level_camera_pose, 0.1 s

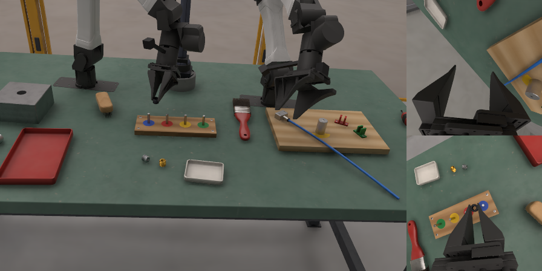R -90 480 889, -11 79 -60, -98 1 19, 15. L 246 466 834, -15 72 -68, 76 52 39, 75. Camera 576, 4 56 83, 100 -7 0
R477620472489579440402501519015 L562617458485572432576552539075

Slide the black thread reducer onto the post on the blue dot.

R473622472488579440402501521005
